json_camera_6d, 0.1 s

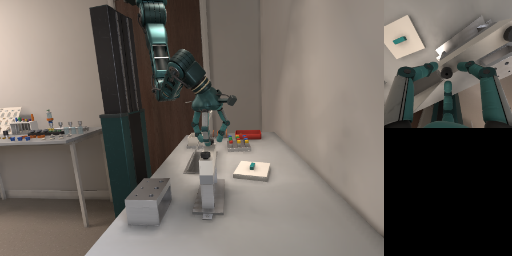R 55 34 677, 7 98 17, -96 12 -25, 46, tips 0 -32 153, 27 15 152, -27 16 152. Base. Camera 317, -7 -98 -18
{"arm": {"position": [0.055, 0.034, 0.677], "rotation": [0.267, 0.149, -0.952, -0.961, 0.118, -0.251], "gripper": 0.046, "thumb": [0.000, -0.032, 0.153], "index": [0.027, 0.015, 0.152], "middle": [-0.027, 0.016, 0.152]}, "base": [0.000, 0.000, 0.000]}

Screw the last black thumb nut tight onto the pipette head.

{"arm": {"position": [0.055, 0.035, 0.676], "rotation": [0.264, 0.151, -0.953, -0.962, 0.117, -0.248], "gripper": 0.046, "thumb": [0.000, -0.032, 0.153], "index": [0.026, 0.015, 0.153], "middle": [-0.026, 0.015, 0.152]}, "base": [0.000, 0.000, 0.000]}
